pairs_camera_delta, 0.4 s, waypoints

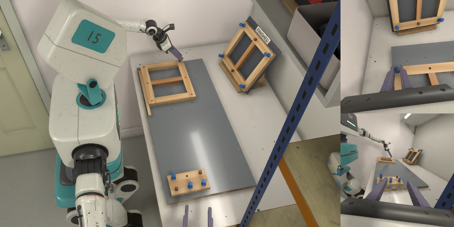R 100 347 1148, 9 -61 78, 100 7 -6, 70. L 53 -313 1773, 57 43 70, 25 72 -65, 18. Base. Camera 1230, 0 -64 -77

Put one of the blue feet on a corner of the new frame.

R: position x=+1 y=-1 z=+0 rotation rx=-0.1 ry=+0.0 rz=+0.0 | L: position x=-2 y=+16 z=+18 rotation rx=-0.5 ry=-1.9 rz=+1.6 grip=-18 | base forward=+0 left=+0 turn_left=+0.0
